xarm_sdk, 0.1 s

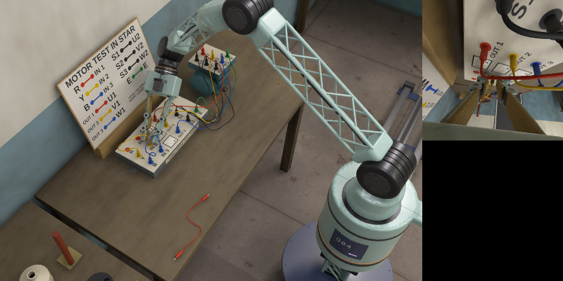R 213 -809 874, 76 21 -62, -27 96 0, 24. Base. Camera 1029 17 2281, -51 -35 -78, -55 83 -1
arm.set_servo_cartesian([213.0, -809.1, 873.7, 179.7, 51.8, -164.6])
arm.set_gripper_position(117)
base.move(0.0, 0.0, 0.0)

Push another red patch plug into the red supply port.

arm.set_servo_cartesian([210.7, -809.4, 875.6, 179.4, 52.3, -164.8])
